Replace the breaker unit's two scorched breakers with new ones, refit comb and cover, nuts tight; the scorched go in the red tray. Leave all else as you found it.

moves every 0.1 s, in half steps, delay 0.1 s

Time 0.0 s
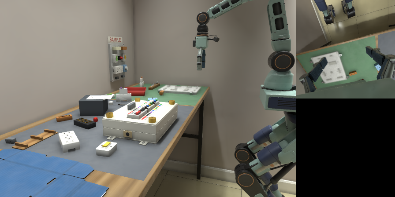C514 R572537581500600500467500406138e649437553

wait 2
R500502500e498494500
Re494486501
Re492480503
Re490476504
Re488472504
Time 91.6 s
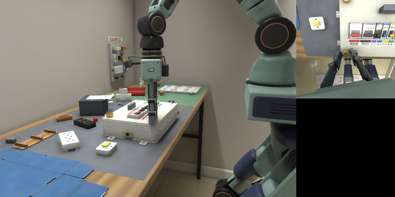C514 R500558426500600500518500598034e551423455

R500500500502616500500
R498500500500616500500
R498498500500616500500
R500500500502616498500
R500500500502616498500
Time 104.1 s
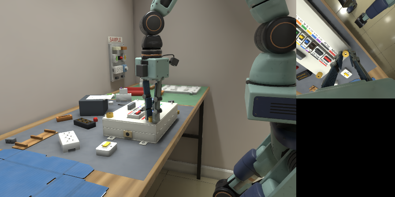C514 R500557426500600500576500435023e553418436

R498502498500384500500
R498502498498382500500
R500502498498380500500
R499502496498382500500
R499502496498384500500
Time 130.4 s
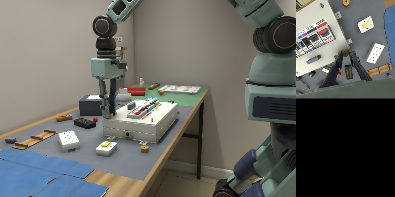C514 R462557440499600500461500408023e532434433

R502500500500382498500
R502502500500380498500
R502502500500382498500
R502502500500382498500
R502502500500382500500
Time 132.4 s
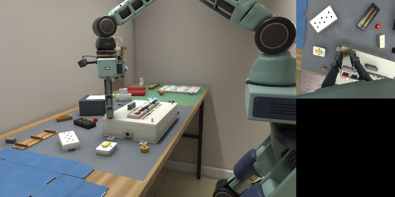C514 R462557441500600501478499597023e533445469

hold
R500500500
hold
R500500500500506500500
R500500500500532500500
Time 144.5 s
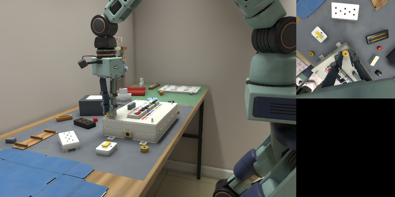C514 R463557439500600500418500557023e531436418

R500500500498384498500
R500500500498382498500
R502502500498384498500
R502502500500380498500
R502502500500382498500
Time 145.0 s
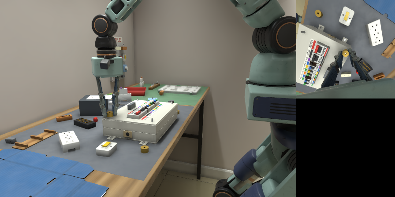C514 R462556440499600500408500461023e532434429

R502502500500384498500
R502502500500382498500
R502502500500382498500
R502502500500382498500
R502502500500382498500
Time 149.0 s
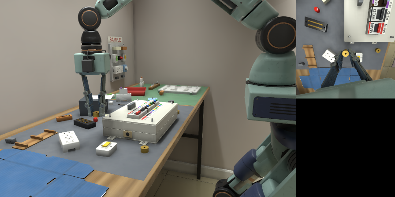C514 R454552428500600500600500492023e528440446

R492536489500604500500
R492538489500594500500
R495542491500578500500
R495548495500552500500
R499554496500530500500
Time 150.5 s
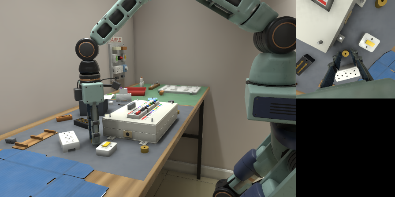C514 R452574424500600500544500410036e519450435

hold
R500492500
R502480502500498500500
R505458509500492500500
R511438517500486500500
R516420526500478500500
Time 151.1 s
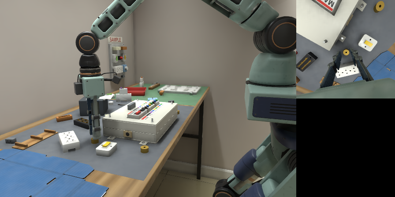C514 R452568425500600500548500412036e521447435

R524412535500470500500
R529414546500464500500
R537430553500464498500
R543452566500464498500
R550472577500464498500
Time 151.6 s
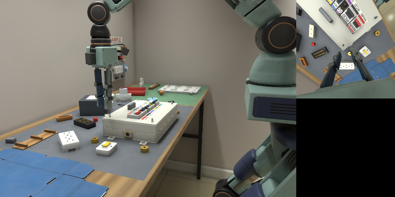C514 R459548435499600500569501428036e534433443

R556488584500464498500
R560496590500464500500
R558500584500466500500
R548500574500470500500
R532500550502478498500
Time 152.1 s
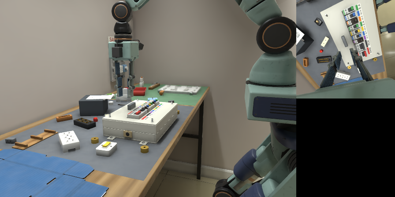C514 R475544460499600500591501458036e547425455

R521500533502486498500
R508500513
hold
R500500500
hold
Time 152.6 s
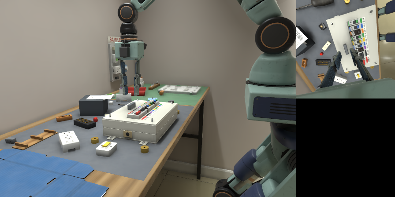C514 R479544466500600500594500466036e551424458

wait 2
R500506500
R500510498
R500520498
R500528498
R502536498
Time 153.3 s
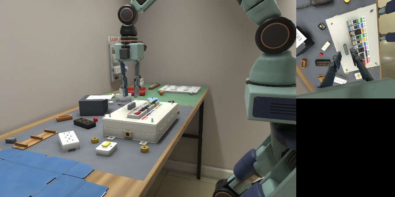C514 R479546466500600500594500466036e549425458

R500540498
R500538498
R500532500
R502520500
R502510500
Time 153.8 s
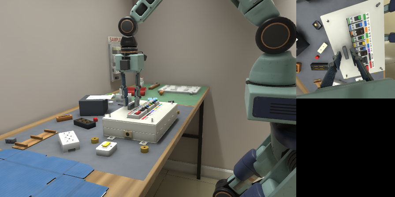C514 R479556466500600500594500466036e545429460

hold
hold
R500500500500500500464
hold
hold
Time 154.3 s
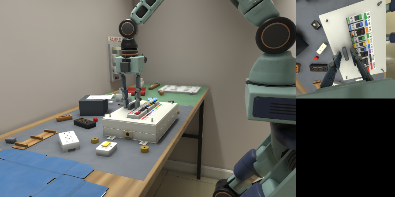C514 R479557466500600500594500466034e544429460

hold
hold
hold
hold
hold
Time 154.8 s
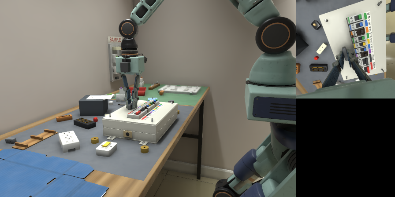C514 R479557466500600500594500466013e544429460

hold
hold
R498496500
R498490500
R500480500
R502470500
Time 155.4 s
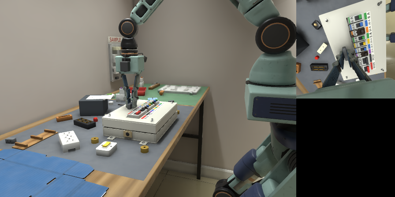C514 R479556466500600500594500466013e545429460

R500456500
R497446496500502500500
R491446483500510500500
R483450466500520498500
R469464444500532498500
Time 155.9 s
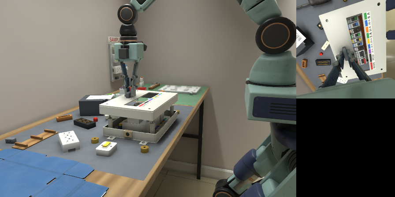C514 R478544463499600500592501461013e550424457

R460482427500540500500
R455494416500544500500
R454498410498544500500
R454500410498544500500
R454500414500544500500
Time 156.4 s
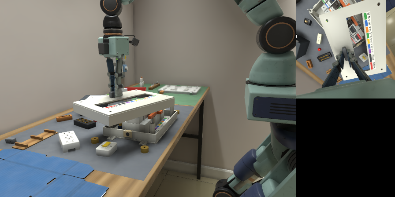C514 R467540442500600500570500428013e544426447

R454498410500546500500
R454498410498546500500
R454498410498546500500
R452500414500546500500
R452500410498546500500
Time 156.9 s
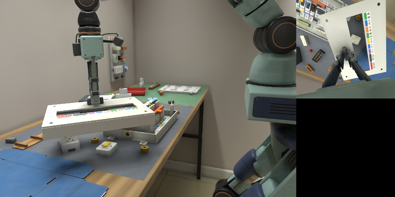C514 R456540420500600500536500407013e533432433

R454498412498546500500
R452498412498546502500
R451500408500546502500
R457504416500542500500
R460510423498540500500
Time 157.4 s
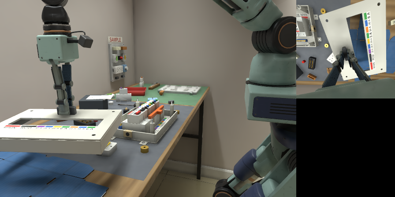C514 R443540395500600501492501400013e523446417

R466524440498532502500
R475538457498522502500
R488556478498512502500
R497566492
R500566500
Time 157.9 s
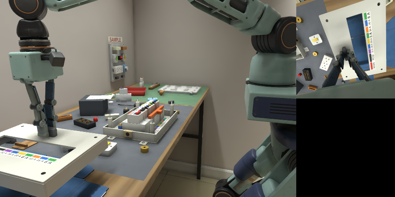C514 R436549381501600501466501406013e517461407

R498560502
R500546502
R500532502
R500516500
R500506500
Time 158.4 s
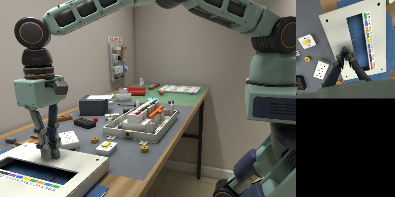C514 R435564381500600501466501406013e514467407

R500502500
hold
hold
R500504500500502500521
hold
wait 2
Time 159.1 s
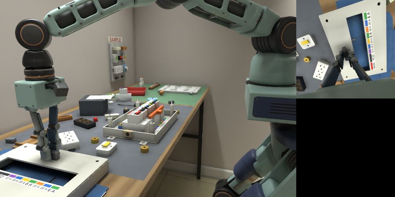C514 R435565381500600500466500406016e514468407

hold
hold
R500496500
R500488500
R503470504
R507450509
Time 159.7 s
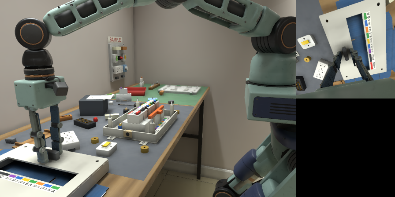C514 R435565381500600500466500406034e514467407

R519438521
R534440537
R551454555
R564472571
R571488582
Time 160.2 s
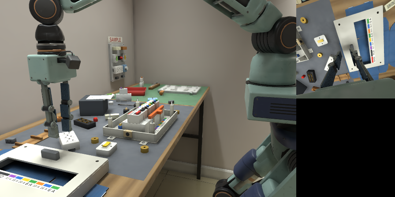C514 R441551387499600500466500406034e522450412

R576496585
R578500585
R578502585
R578502585
R578500585
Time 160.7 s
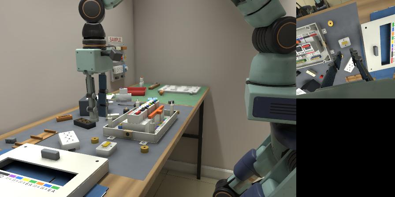C514 R462549411499600500466499406034e535431424

R578500585500500498503
R578500585
R576500583
R576500583
R576500585
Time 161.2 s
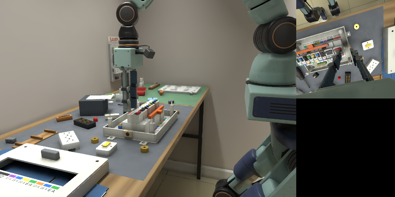C514 R482549433499600499466499406037e549421435

R576500583
R573502580
R566500573
R551500557
R537500541
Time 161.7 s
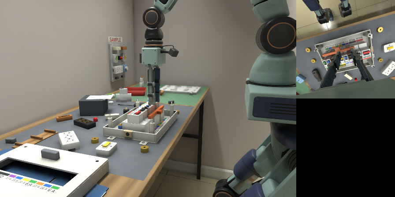C514 R502550455499600499466499406037e561415442

R519500521
R507500509
hold
hold
hold
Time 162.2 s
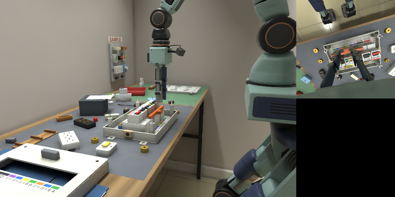C514 R508550463500600500466499406037e563414443

R500504498
R500510498
R502520498
R502526498502500500500
R502532498
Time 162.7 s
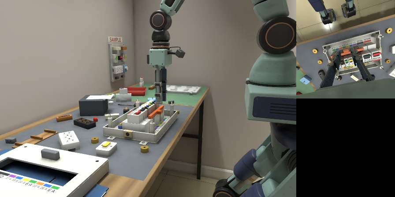C514 R508552463500600500466500406037e562415444

R500534498
R500532500
R500526500
R500516500
R500510500
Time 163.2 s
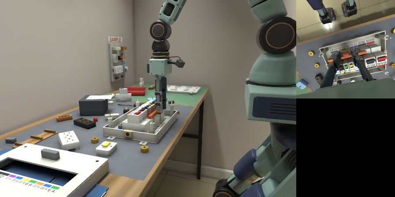C514 R508560462500600500466500406037e555418446

R500506502
hold
hold
R500500500500500500463
hold
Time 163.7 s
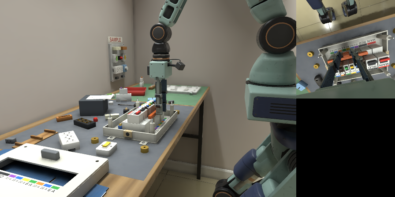C514 R508562463500600500466500406037e554419446

hold
hold
hold
hold
hold
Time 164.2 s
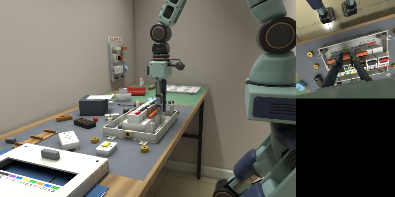C514 R508562463500600500466500406023e554419446

hold
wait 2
R500494500
R500488500
R500472502
R504458510500500502500
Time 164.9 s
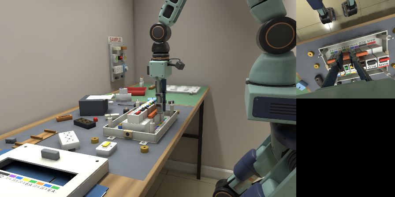C514 R508561463500600501466501406022e555419446

R512448524501500506500
R521446543501500508500
R531454568504500510500
R540472587504500512500
R548488598504500512500
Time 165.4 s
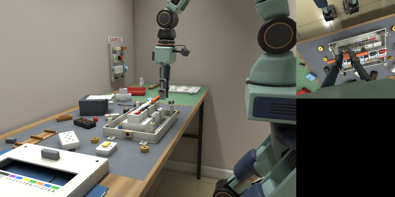C514 R512549470495600502466500406022e568413445

R551494605506500511500
R551498609508500511500
R551500609508500513500
R551504605506500511500
R550510602506500511500
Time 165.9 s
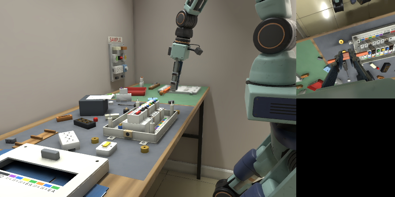C514 R526546501482598506466500406022e576412453

R545530596506500511500
R541550585506500511500
R533570570506500511500
R529582556506500511500
R521582541505500509500
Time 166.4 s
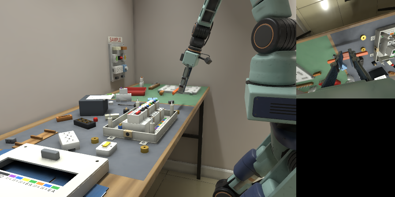C514 R537557525472595510466500406022e581419473

R512568526
R504548512502500502500
R500534502
R500518498
R500508498
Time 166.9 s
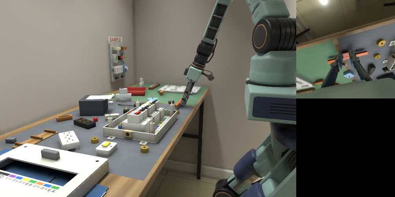C514 R540573532467594512466500406022e589431491

hold
R500502500500500500515
hold
hold
hold
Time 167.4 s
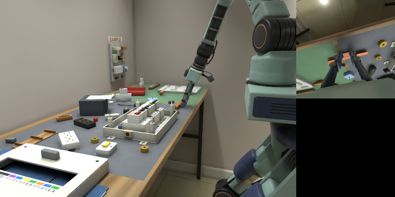C514 R540574532467594513466501406033e589431492

R500502498
hold
hold
R502492498
R503480495500498500500
R502458490502492498500
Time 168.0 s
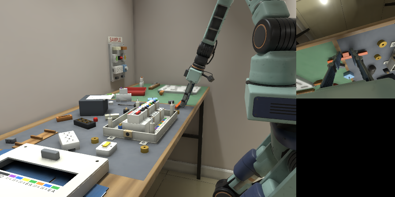C514 R540574532467594512466501406037e589431492

R499440482503484495500
R489420471507472491500
R480408463508462487500
R468412452510456484500
R461428441508454485497
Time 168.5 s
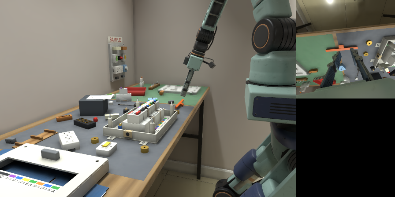C514 R539556526471595511486507401038e585418473

R452452426506452485500
R444474416506450485496
R439490408506450485500
R437498407504452485497
R437502405502452488500
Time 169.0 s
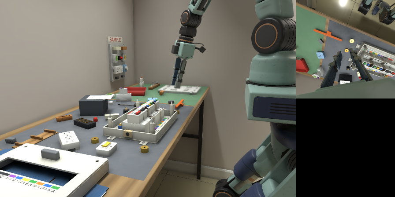C514 R526544505481598507532513406032e580412455

R434502401502450488497
R436500403502452488500
R434500401500450488500
R434502403498450488497
R437502407498452490494
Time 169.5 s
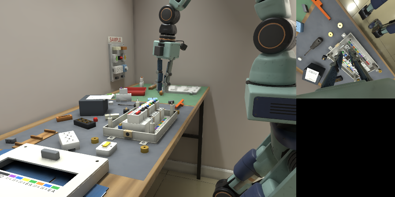C514 R509544478492600504572509431025e572413450

R442502410496454490500
R452500423497462492500
R463500445497472494500
R479500467497482496500
R490500485
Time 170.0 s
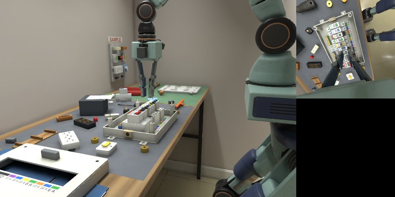C514 R495544458499600501592501461019e560417450

hold
hold
hold
R500504500
R500510500
